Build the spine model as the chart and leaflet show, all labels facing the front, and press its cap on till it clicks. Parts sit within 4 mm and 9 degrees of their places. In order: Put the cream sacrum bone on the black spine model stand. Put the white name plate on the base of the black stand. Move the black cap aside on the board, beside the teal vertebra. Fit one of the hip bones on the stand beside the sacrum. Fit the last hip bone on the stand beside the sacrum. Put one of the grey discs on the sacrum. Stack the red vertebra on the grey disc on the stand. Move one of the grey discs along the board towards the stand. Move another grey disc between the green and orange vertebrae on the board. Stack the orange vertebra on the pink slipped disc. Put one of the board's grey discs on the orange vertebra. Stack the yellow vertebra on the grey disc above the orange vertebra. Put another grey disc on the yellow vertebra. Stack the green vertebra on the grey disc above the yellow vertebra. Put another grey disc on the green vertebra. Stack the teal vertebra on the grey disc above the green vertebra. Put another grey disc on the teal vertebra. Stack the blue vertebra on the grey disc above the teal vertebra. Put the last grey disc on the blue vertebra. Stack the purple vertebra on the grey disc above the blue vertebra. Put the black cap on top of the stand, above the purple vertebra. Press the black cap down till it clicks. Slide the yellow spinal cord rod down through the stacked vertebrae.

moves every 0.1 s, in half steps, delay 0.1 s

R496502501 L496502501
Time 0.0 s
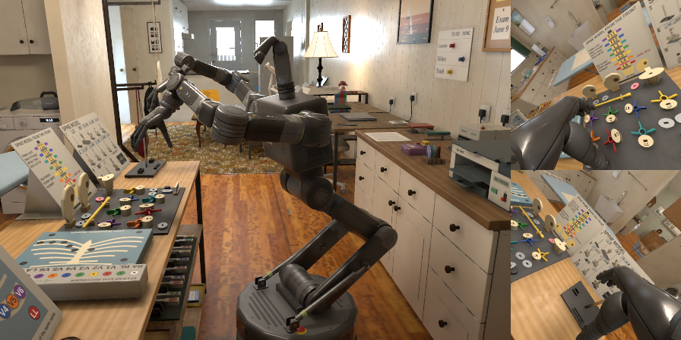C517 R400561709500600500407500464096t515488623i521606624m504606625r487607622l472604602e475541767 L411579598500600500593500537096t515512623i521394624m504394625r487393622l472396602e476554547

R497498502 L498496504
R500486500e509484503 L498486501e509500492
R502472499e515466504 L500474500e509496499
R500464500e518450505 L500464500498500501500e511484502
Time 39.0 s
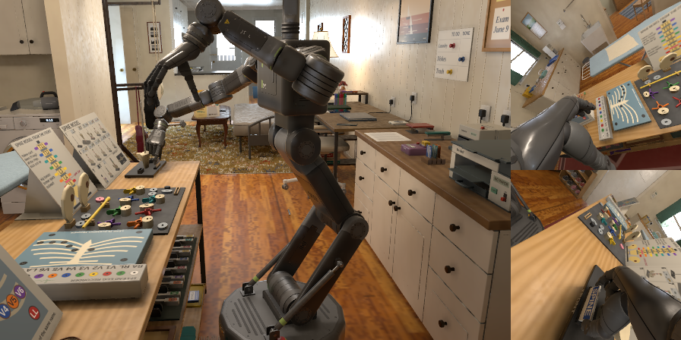C517 R383623725483599499497499400043t514508624i515587625m506545563r490543556l478541551e453549740 L447531515500600499595500530096t515512623i521394624m504394625r487393622l472396602e528521496

R493508505t503518499
R492504503
R491500504
R491498504
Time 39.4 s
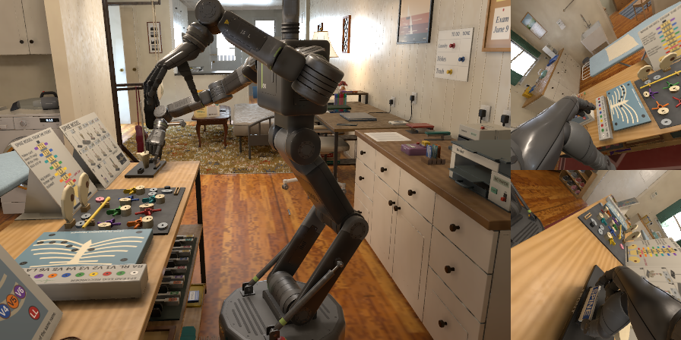C517 R384623725484599500497499400043t516508624i516587625m506545563r490543556l478541551e453549741 L447531515500600499595500530096t515512623i521394624m504394625r487393622l472396602e528521496

hold
hold
hold
hold
hold
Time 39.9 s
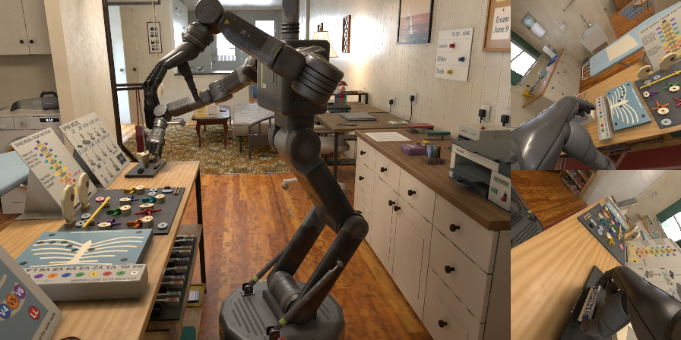C517 R384622725484599500497499400043t516509624i516587625m506545563r490543556l478541551e453548741 L447530515500600499595500530096t515512623i521394624m504394625r487393622l472396602e528521496

R491504504501502502500
R489500505501504502500
R490502507500504500500
R490508507
R489514505
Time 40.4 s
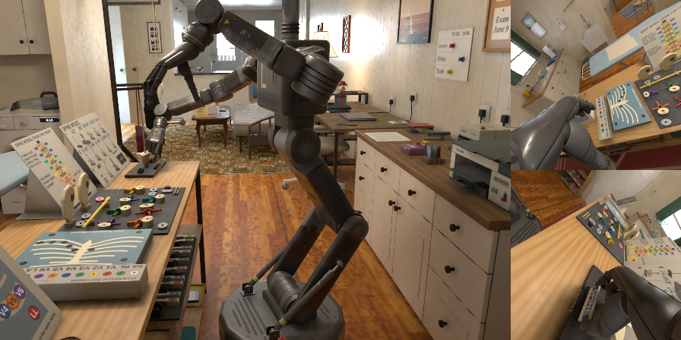C517 R383621725483599500495500400042t516509624i516587625m506545563r490543556l478541551e454548742 L447530515500600499595500530096t515512623i521394624m504394625r487393622l472396602e528521496

R491518504
R491520504
R492520503
hold
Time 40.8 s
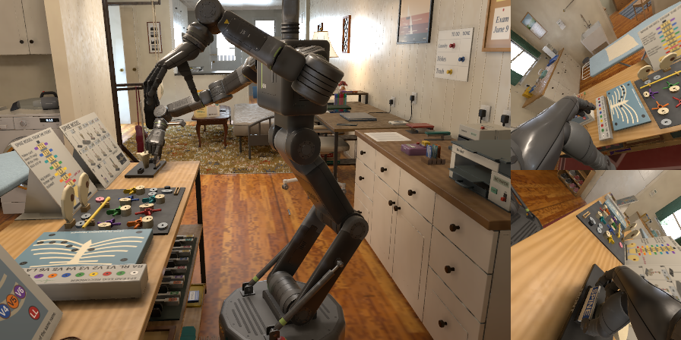C517 R383623725483599500495499400042t516509624i516586625m506545563r490543556l478541551e453549740 L447530515500600499595500530096t515512623i521394624m504394625r487393622l472396602e528521496

R493512505
hold
hold
R492508506t500516498i501482499
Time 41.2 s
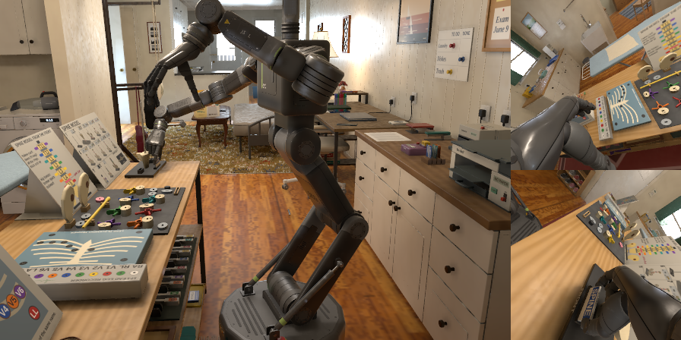C517 R383623725483599500495499400042t516509624i515586625m506545563r490543556l478541551e453549740 L447530515500600499595500530096t515512623i521394624m504394625r487393622l472396602e528521496

R491502504
R491500504
R491498504
hold
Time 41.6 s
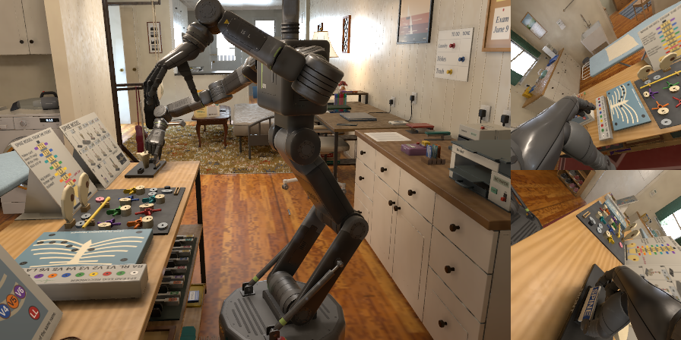C517 R383622725483599500495499400043t515508624i515586625m506545563r490543556l478541551e453549741 L447531515500600499595500530096t515512623i521394624m504394625r487393622l472396602e528521496

R493504505
hold
hold
hold
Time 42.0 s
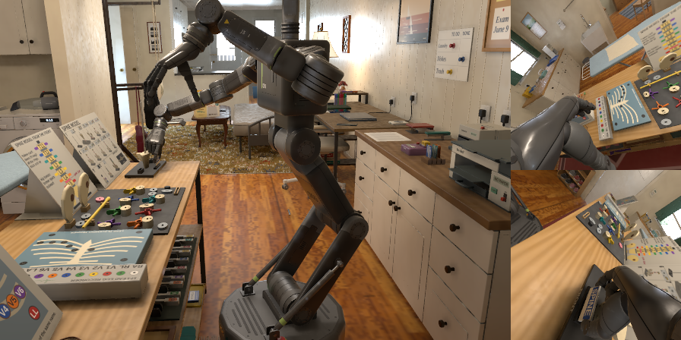C517 R383622725483599500495499400044t515507624i515587625m506545563r490543556l478541551e454548741 L447530515500600499595500530096t515512623i521394624m504394625r487393622l472396602e528521496

R493506505501502502500
R495504506499502503500
R495504506
R495506503
R495512503
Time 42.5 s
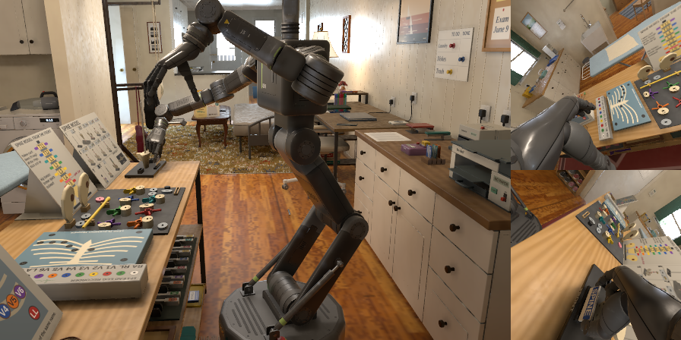C517 R384621726482598500495499400044t515507624i515587625m506545563r490543556l478541551e455548743 L447530515500600499595500530096t515512623i521394624m504394625r487393622l472396602e528521496

R493518505
R491520504
R491518504e532478532
R491514504
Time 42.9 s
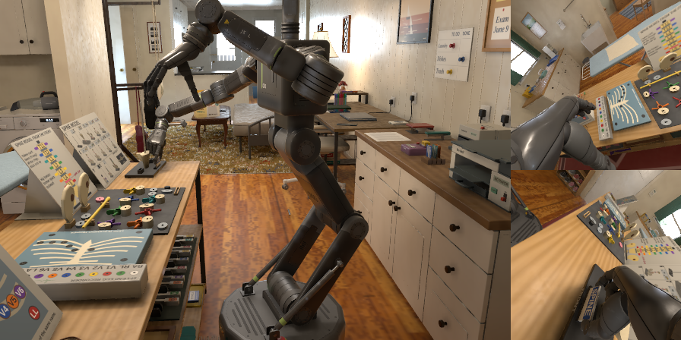C517 R384623725482598500495499400044t515507624i515586625m506545563r490543556l478541551e454549742 L447530515500600499595500530096t515512623i521394624m504394625r487393622l472396602e528521496

hold
hold
R492508503
R491504504
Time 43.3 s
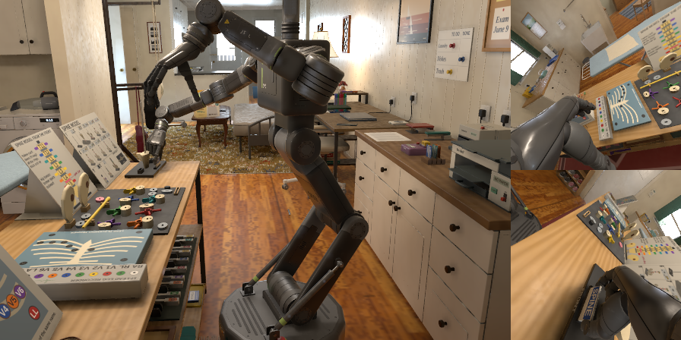C517 R384623725482598500495499400044t515507624i515586625m506545563r490543556l478541551e454548742 L447531515500600499595500530096t515512623i521394624m504394625r487393622l472396602e528521496

R491500504
R491498504
R491500504
hold
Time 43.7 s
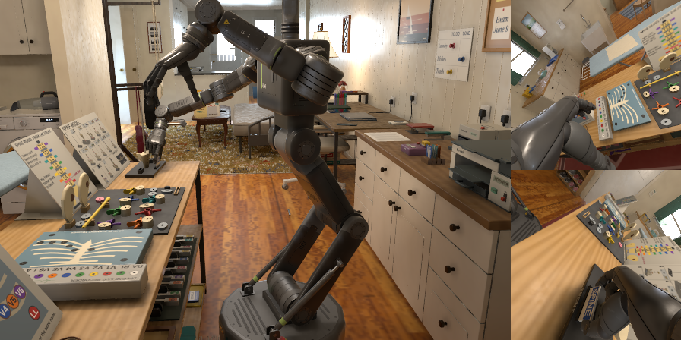C517 R383622726482598500495499400044t515507624i515587625m506545563r490543556l478541551e454548742 L447531515500600499595500530096t515512623i521394624m504394625r487393622l472396602e528521496

hold
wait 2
R491504501
R493500500499500503500
R494502499
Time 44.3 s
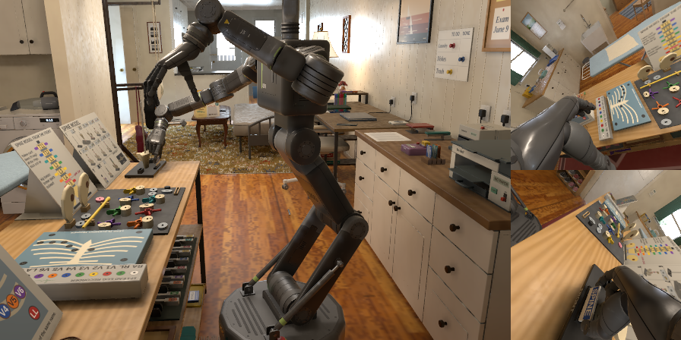C517 R383622725482598500495499400044t515507624i515587625m506545563r490543556l478541551e455547743 L447530515500600499595500530096t515512623i521394624m504394625r487393622l472396602e528521496

R494506499
R493514500
R492518503
R491520504
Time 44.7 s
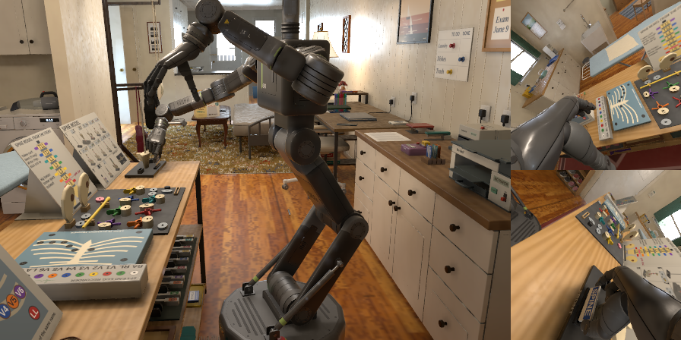C517 R384622724481598500495499400044t515507624i515587625m506545563r490543556l478541551e455548743 L447530515500600499595500530096t515512623i521394624m504394625r487393622l472396602e528521496

R491518504
R492514503
hold
hold
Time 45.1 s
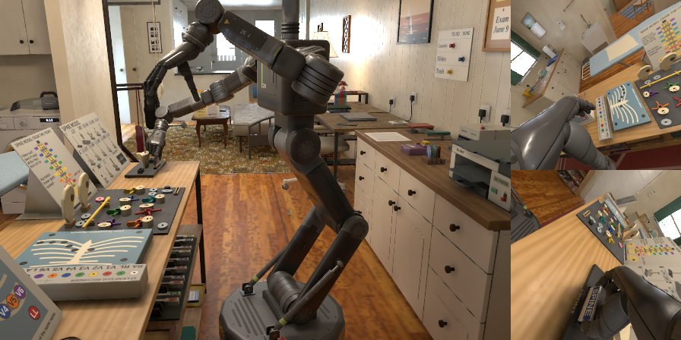C517 R383623724481598500495499400044t515507624i515586625m506545563r490543556l478541551e455549742 L447530515500600499595500530096t515512623i521394624m504394625r487393622l472396602e528521496

hold
R492508503
R492502503
R493500505
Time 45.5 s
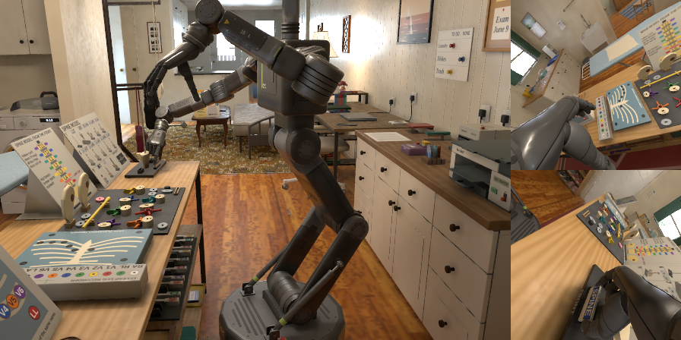C517 R383623724481598500495499400044t515507624i515587625m506545563r490543556l478541551e455548742 L447531515500600499595500530096t515512623i521394624m504394625r487393622l472396602e528521496

R492498506
hold
hold
R492506503
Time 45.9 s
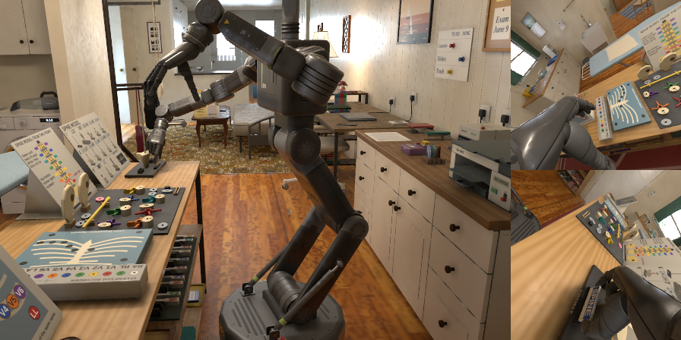C517 R383622724481598500495499400044t515507624i515587625m506545563r490543556l478541551e455548743 L447530515500600499595500530096t515512623i521394624m504394625r487393622l472396602e528521496

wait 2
R493504505
R496502505
R496502505
R496506505
R493514505
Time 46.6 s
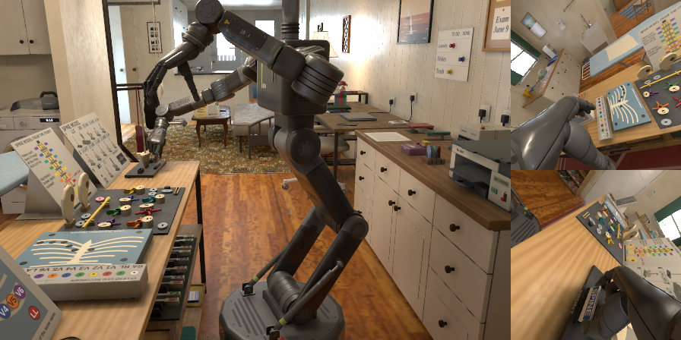C517 R384621725481598500495499400044t515507624i515587625m506545563r490543556l478541551e456547744 L447530515500600499595500530096t515512623i521394624m504394625r487393622l472396602e528521496

R492518503
R492520503
R492518506
hold
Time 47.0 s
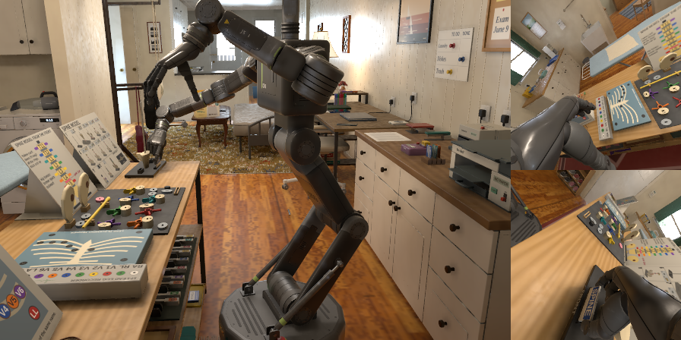C517 R384623725481598500495499400044t515507624i515587625m506545563r490543556l478541551e455548743 L447530515500600499595500530096t515512623i521394624m504394625r487393622l472396602e528521496

R492512503
hold
hold
R493508505
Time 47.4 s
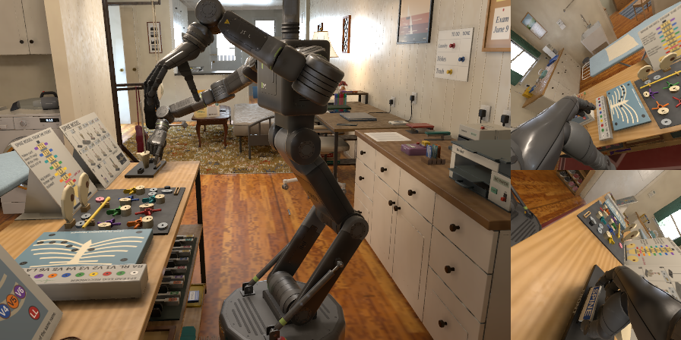C517 R384623725481598500495499400044t515507624i515587625m506545563r490543556l478541551e455548743 L447531515500600499595500530096t515512623i521394624m504394625r487393622l472396602e528521496

R493502505
R491500504
R491498504
hold
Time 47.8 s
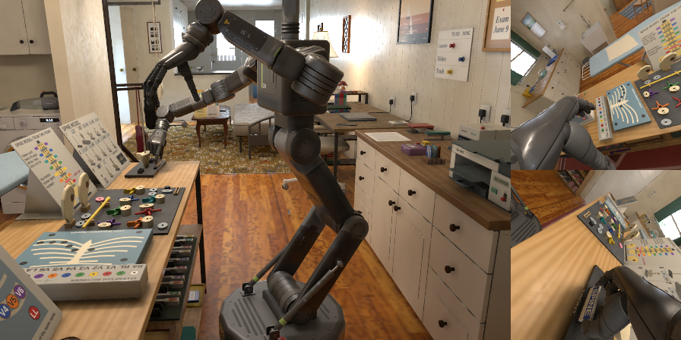C517 R384622725481598500495499400044t515507624i515587625m506545563r490543556l478541551e456548743 L447531515500600499595500530096t515512623i521394624m504394625r487393622l472396602e528521496

hold
hold
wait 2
R488504504
R486500505
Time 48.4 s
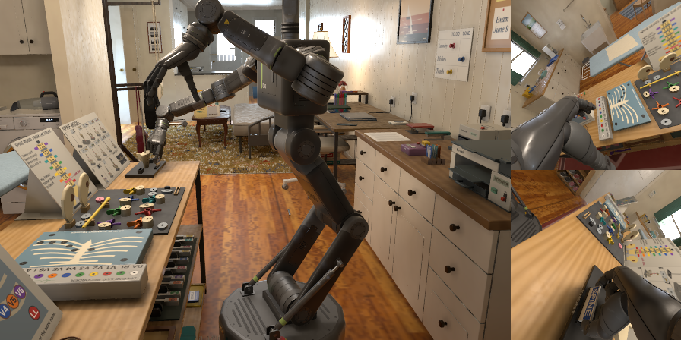C517 R384622725481598500495499400044t515507624i515587625m506545563r490543556l478541551e455548743 L447530515500600499595500530096t515512623i521394624m504394625r487393622l472396602e528521496

R486502505
R486508505498500501500
R488514504
R491518504
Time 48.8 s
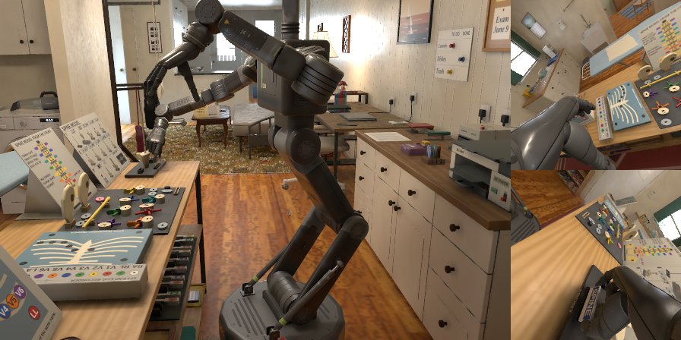C517 R383621725481598499495498400044t515507624i515587625m506545563r490543556l478541551e454548742 L447530515500600499595500530096t515512623i521394624m504394625r487393622l472396602e528521496

R492520503
R493520505
hold
R492510506
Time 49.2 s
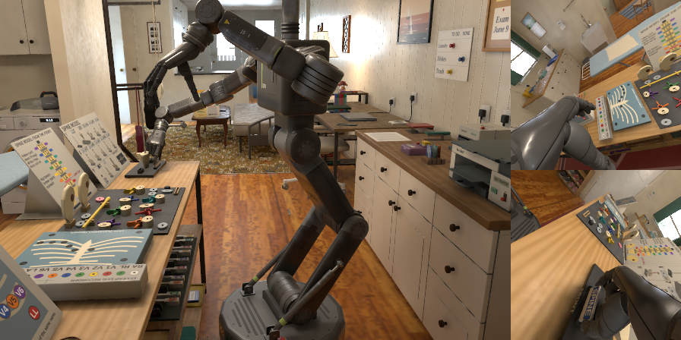C517 R383624725481598499495498400044t515507624i515587625m506545563r490543556l478541551e454549741 L447530515500600499595500530096t515512623i521394624m504394625r487393622l472396602e528521496

hold
hold
hold
hold
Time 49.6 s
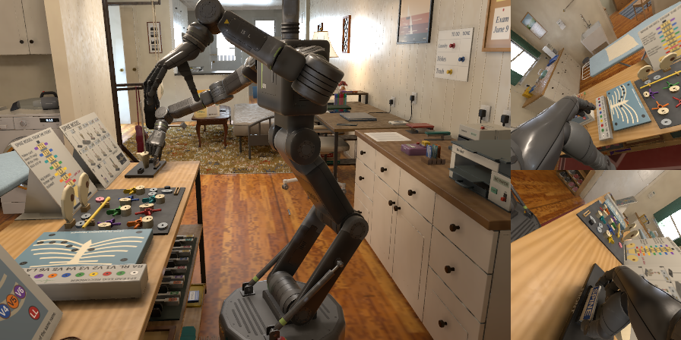C517 R383624725481598499495498400044t515508624i515587625m506545563r490543556l478541551e454549741 L447530515500600499595500530096t515512623i521394624m504394625r487393622l472396602e528521496

hold
R492508506
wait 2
R492510506
R492512506
R492514506
hold
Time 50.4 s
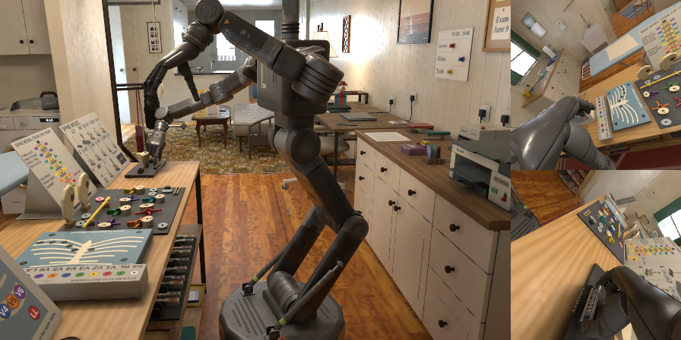C517 R383625725481598499495498400044t515508624i515587625m506545563r490543556l478541551e454550741 L447530515500600499595500530096t515512623i521394624m504394625r487393622l472396602e528521496

R492510506
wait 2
Rt501509500i501491500
R492506506t500499500i500499500
Ri500501500
R492504506t500498500i500501500
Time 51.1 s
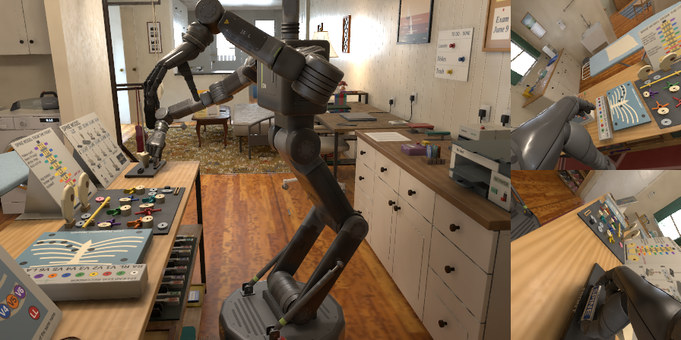C517 R383625725481598499495498400046t515507624i515588625m506545563r490543556l478541551e454550741 L447530515500600499595500530096t515512623i521394624m504394625r487393622l472396602e528521496

R491498504t500498500i500501500
R492490503t500497500i500502500
R495482493501504497500t500494500i500505500m500499504r500499504l500500502
R501478480501508497500t500495500m500498507l500499503
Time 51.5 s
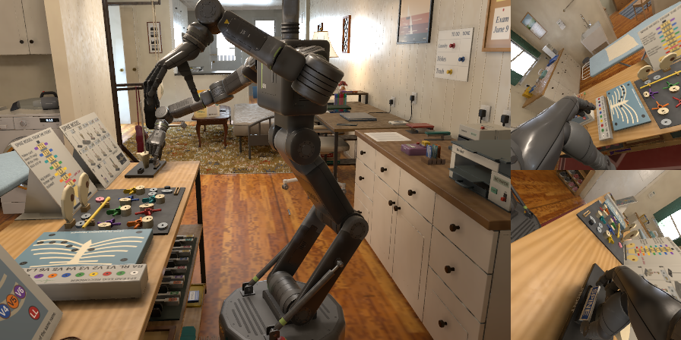C517 R383622725481598500494499400051t515503624i515592625m506545563r490543556l478541551e455548743 L447530515500600499595500530096t515512623i521394624m504394625r487393622l472396602e528521496

R508484455500520493500t500497500i500502500m500499508r500498507l501498506
R516494435498532490500t501505500i500496500m500499508r500498507l501498507e551444560
R523502421494542485500t501512500i500490500r500499506
R525504420493546483500t500514500i499487500m500500503
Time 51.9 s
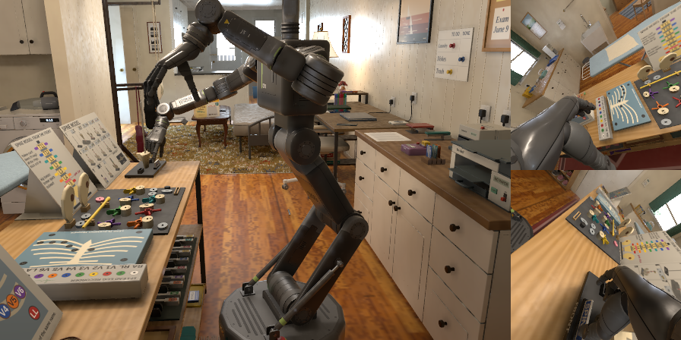C517 R387619714487599502478499403050t515503624i515592625m506543572r490540564l479539558e460543748 L447530515500600499595500530096t515512623i521394624m504394625r487393622l472396602e528521496

R523506418493550483500t500513500i500487500
R522508419493552483500t500511500i500488500
R521508425491552484500t500501500i500498500
R520508430488548486500t501506499i501493499m500500499r500500498l500500499
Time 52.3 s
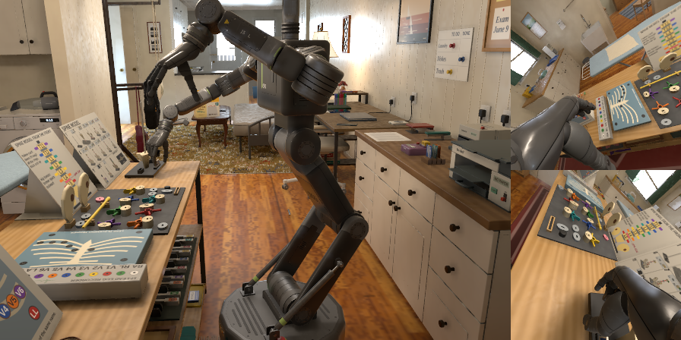C517 R394619697500600500444500417027t515518624i515576625m506543574r490540566l479539559e460541750 L447530515500600499595500530096t515512623i521394624m504394625r487393622l472396602e528521496

R518508431486548487500t500500501i500496500m500500501r500499500l500500501
R516508433486548487500t500503500e529498517
R518508434486548490500t500499500i500501500m500500501r500500501l500500501e536518514
R518508431486550490500t500508499i500493499m500500499r500501499l500500499e538528510
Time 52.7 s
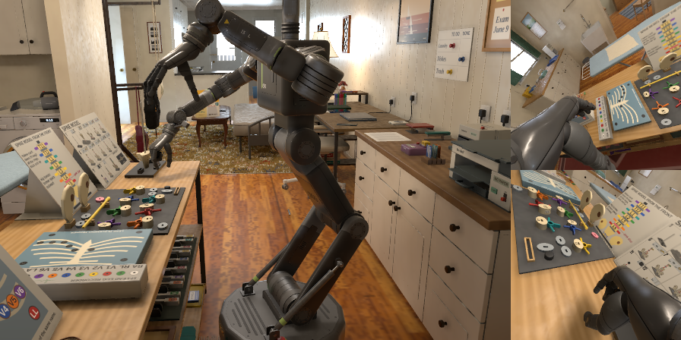C517 R400620680508599488417500445023t515520624i515572625m506543575r490540566l479539560e462546749 L447530515500600499595500530096t515512623i521394624m504394625r487393622l472396602e528521496

R521508425484552491500t500502500i500499500m500500499r500501500l500500499
R522508424484552494500t500504500i500496500
R522508426484548494500t500498501i500503501m500500501r500500501
R520506435485542496500
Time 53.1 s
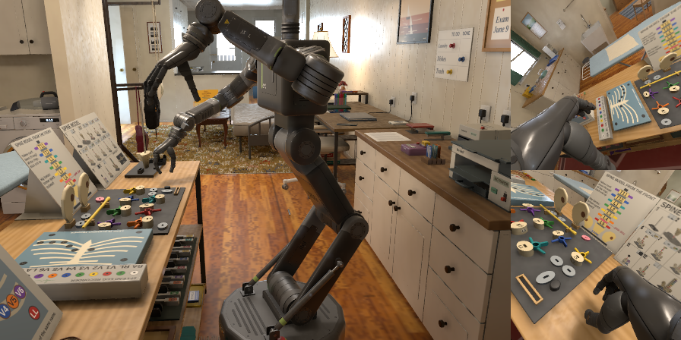C517 R406621662507596473403500477018t515524624i515569625m506543574r490541566l479539559e466560743 L447531515500600499595500530096t515512623i521394624m504394625r487393622l472396602e528521496

R517508447489534498500
R510508462494524499500
R505508475497514499500
R503508486
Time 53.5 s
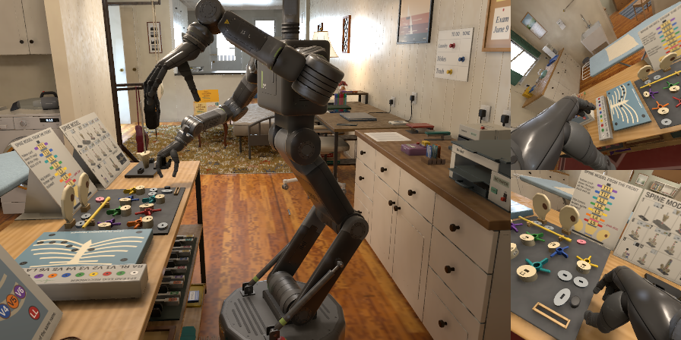C517 R409621654502594467400500495021t515522625i515572626m506543575r490540566l479539559e470570736 L447531515500600499595500530096t515512623i521394624m504394625r487393622l472396602e528521496

R499506496499502498500
hold
R496506501
hold
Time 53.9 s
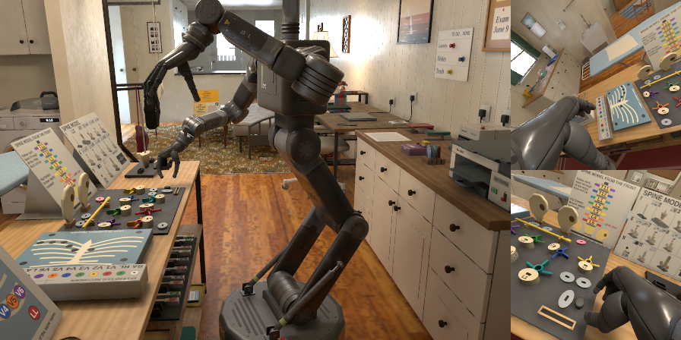C517 R410621653502594466400501496021t515522625i515572626m506543575r490540566l479539559e471571735 L447531515500600499595500530096t515512623i521394624m504394625r487393622l472396602e528521496

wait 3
R494506499
hold
hold
R494510499
R494518492
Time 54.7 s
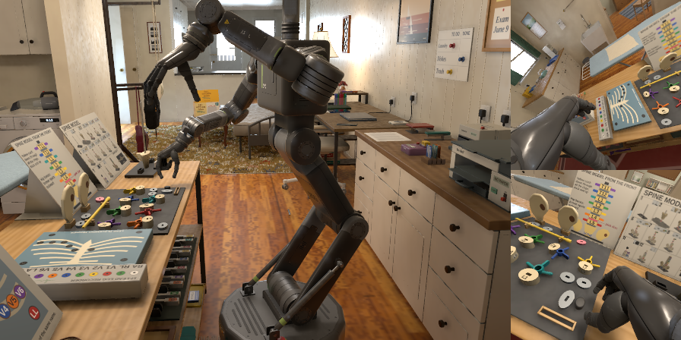C517 R410621652502594466400501496021t515522625i515572626m506543575r490540566l479539559e470571735 L447531515500600499595500530096t515512623i521394624m504394625r487393622l472396602e528521496

R494532480501502502500
R494544470499502503500
R495548472
R495544482t500504500i500496500
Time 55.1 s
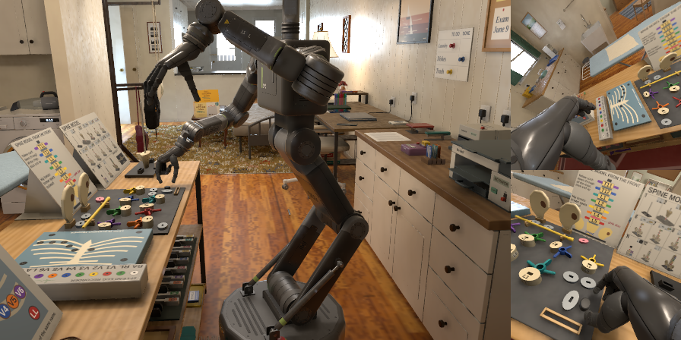C517 R409629647501594466400500497021t515522625i515572626m506543575r490540566l479539559e471576729 L447531514500600499595500530096t515512623i521394624m504394625r487393622l472396602e528521496

R496532491t500506500i500494500
R496520498t500506500i500494500
R497518502t500506500i500494500
Rt500506500i500494500
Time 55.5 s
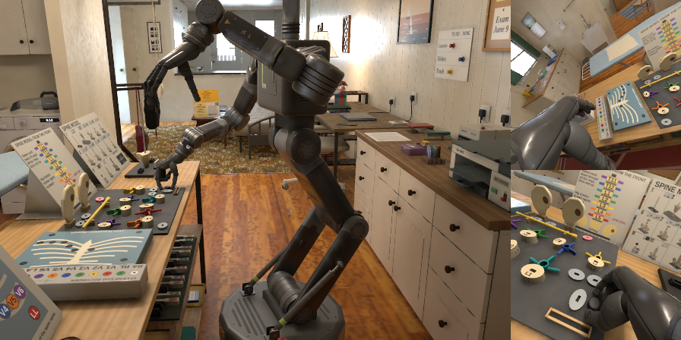C517 R409631646500594465400499497015t516525625i516565626m506543575r490540566l479539559e472578727 L447530515500600499595500530096t515512623i521394624m504394625r487393622l472396602e528521496

Rt499507499i500493499
Rt499508499i500493499
Rt499506499i500496500
Rt500511497i501493498m500500499r500500499
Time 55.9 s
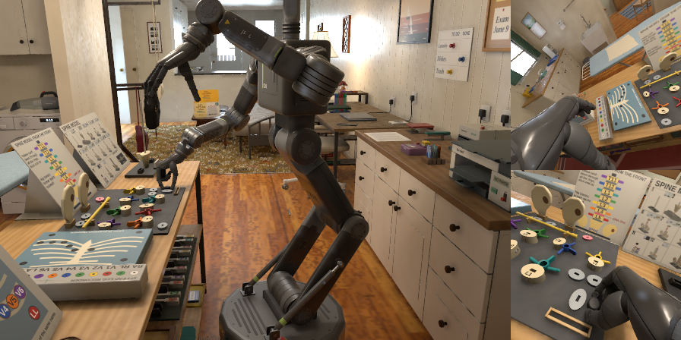C517 R409631646501594465400500497012t515525625i515560626m506543575r490540566l479539559e471578727 L447531514500600499595500530096t515512623i521394624m504394625r487393622l472396602e528521496

Rt501519495i502487495m500500497r500500497l501500498
Rt502525492i504481492
Rt501519495i502487495
R497516502t500506499i500496499m500500501r500500501l500500501
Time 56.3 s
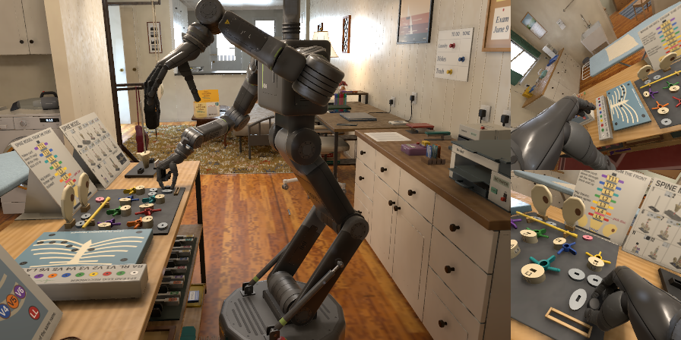C517 R409631646501594465400500497010t516526625i517558625m507543572r490540564l479539557e471578727 L447531515500600499595500530096t515512623i521394624m504394625r487393622l472396602e528521496

R497514502t500498500i499502500m500500502r500500502
Rt500497500i500502500
R497512502t499496500i499502500
R498512501t499496500i499502500
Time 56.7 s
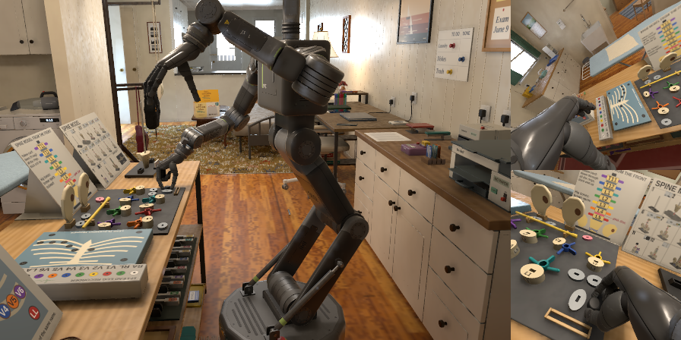C517 R409631646501594466400500497013t517524624i516561625m507543574r490540565l479539559e471578727 L447531514500600499595500530096t515512623i521394624m504394625r487393622l472396602e528521496

Rt499493500i499507500
R499506503t498491500i499513500l500500501
R501498504i500514500r500500501
R499480516t498493500i500508500
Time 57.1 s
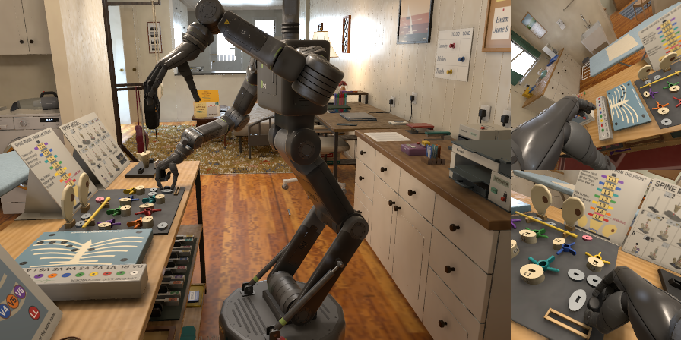C517 R409631646501594466400500497026t515517624i515572625m507543574r490540566l479539559e472578728 L447531514500600499595500530096t515512623i521394624m504394625r487393622l472396602e528521496

R495464525t499500500i500501500e514464556
R495466528t500504500i500497500
R496480522t501506500
R496490515t501505500
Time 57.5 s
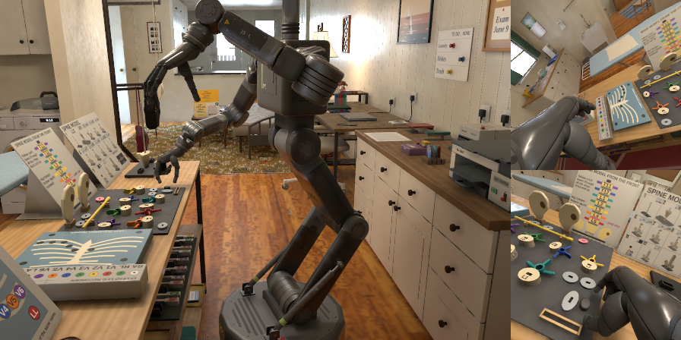C517 R409623651500594466400499497024t515519624i515572625m507543574r490540566l479539560e471573733 L447530515500600499595500530096t515512623i521394624m504394625r487393622l472396602e528521496

Rt500503500
hold
R496504501
hold
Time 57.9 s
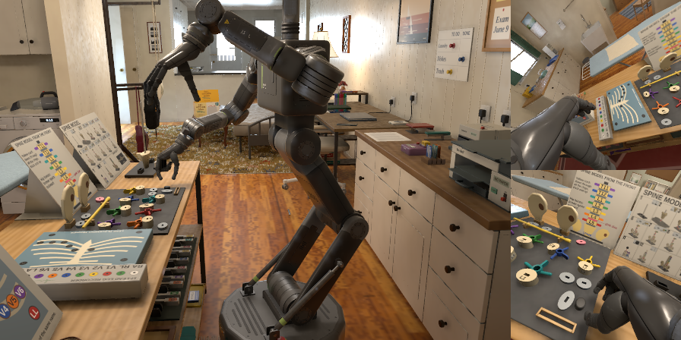C517 R409622652500594466400499497021t515522624i515572625m507543574r490540566l479539560e471572734 L447531515500600499595500530096t515512623i521394624m504394625r487393622l472396602e528521496

hold
R496510498
R495514493
R496524481
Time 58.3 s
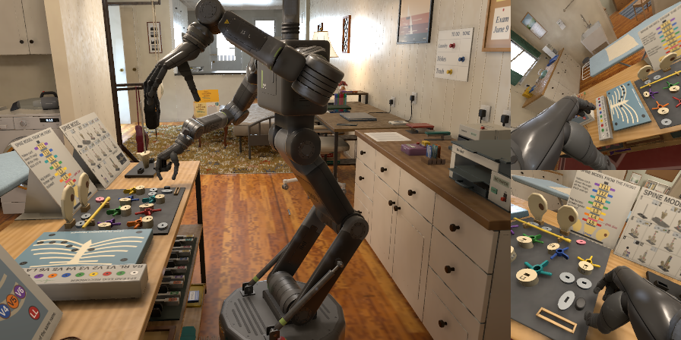C517 R409623651501594466400500497021t515522624i515572625m507543574r490540566l479539560e471572734 L447531515500600499595500530096t515512623i521394624m504394625r487393622l472396602e528521496

R497534471
R497540475501500497500
R495536486t500502500i500498500
R497526495t500504500i500496500
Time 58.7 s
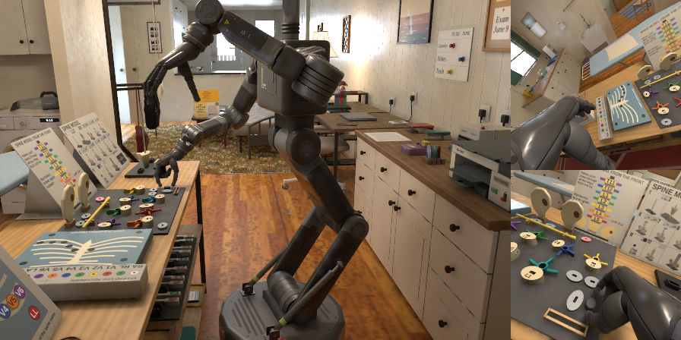C517 R409629647501594466400501497021t515522624i515572625m507543574r490540566l479539560e471577728 L447531514500600499595500530096t515512623i521394624m504394625r487393622l472396602e528521496

R497518499t500504500i500496500
Rt500504500i500496500
Rt500504500i500495500
R497506499t500504500
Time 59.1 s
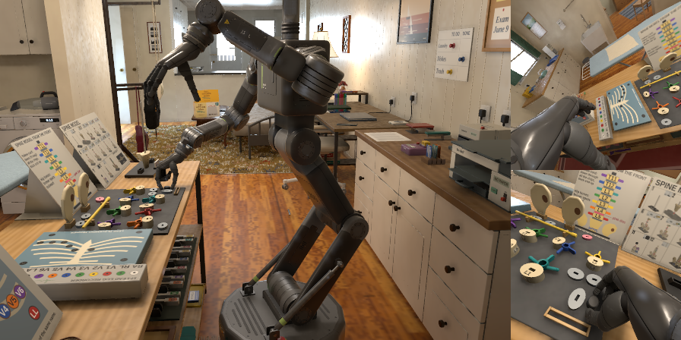C517 R409631646501594466400500497013t515527624i515566625m507543574r490540566l479539560e471577728 L447531515500600499595500530096t515512623i521394624m504394625r487393622l472396602e528521496

Rt500504500i500495500
Rt500501500i500497500
Rt500504499i500495499r500500499l500500499
Rt500509497i501491497m500500497r500500497l500500498
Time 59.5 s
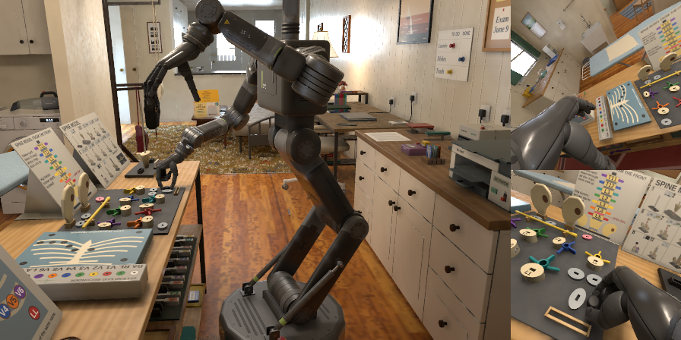C517 R409631646501594466400500497011t515528624i515564626m507543574r490540566l479539559e471577728 L447531514500600499595500530096t515512623i521394624m504394625r487393622l472396602e528521496

Rt501513496i502488496l501500497
Rm500500497r500500497
R496498501t501513496i502488496m500500497r500500497l501501497
R496488501i502487496m500500497
